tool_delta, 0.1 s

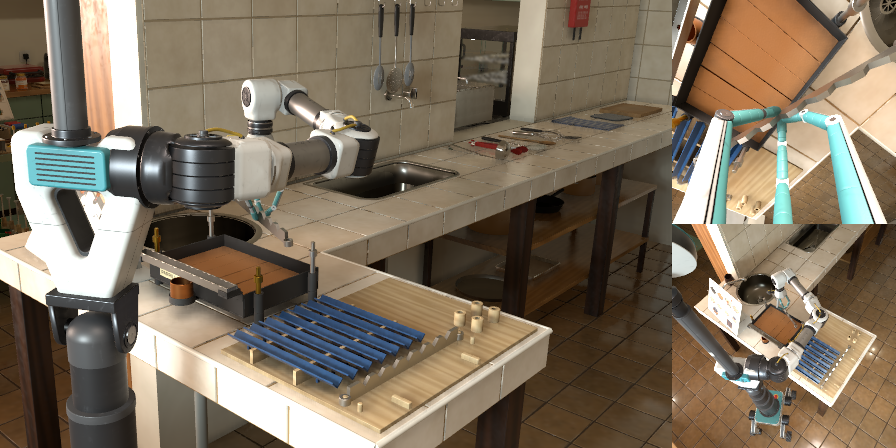R -174 561 1790, -1 100 -1, 59 1 81, 4, tips 0 -12 198, -3 4 195, -9 1 198. Base. Camera 743, 1 31 95, 100 -2 0

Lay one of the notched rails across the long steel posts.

R500500496502500498506t501518493i491488494m521492490 B500500500
